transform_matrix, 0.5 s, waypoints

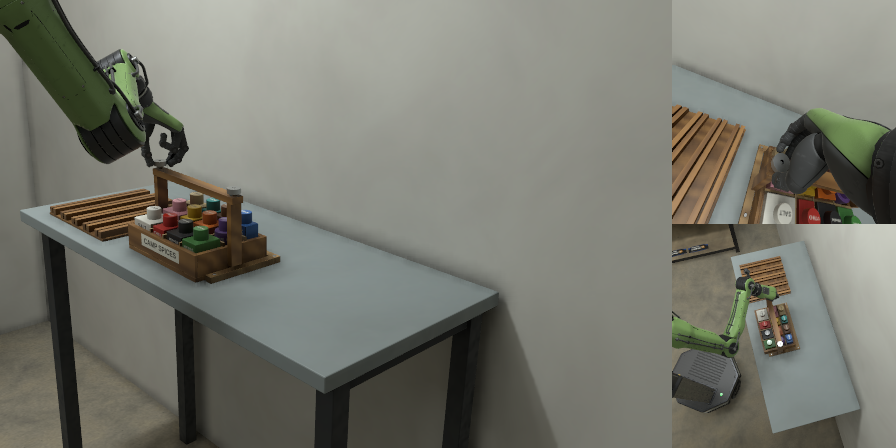R 477 -394 183, 8 9 -99, 37 -93 -6, 28, tips 13 23 124, 24 67 125, 6 66 124, -10 42 57. Base. Camera -1087 -492 557, 93 -18 -32, -17 -98 4
matrix: 0.928 0.366 0.076 0.477 0.359 -0.929 0.090 -0.394 0.104 -0.056 -0.993 0.183; gripper: 0.028; thumb: 0.013 0.023 0.124; index: 0.024 0.067 0.125; middle: 0.006 0.066 0.124; ring: -0.010 0.042 0.057
base: 0.000 0.000 0.000

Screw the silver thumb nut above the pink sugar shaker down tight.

matrix: 0.439 0.896 -0.071 0.479 0.868 -0.443 -0.223 -0.391 -0.231 0.036 -0.972 0.181; gripper: 0.018; thumb: 0.015 0.031 0.124; index: 0.024 0.065 0.125; middle: 0.006 0.064 0.125; ring: -0.010 0.040 0.066
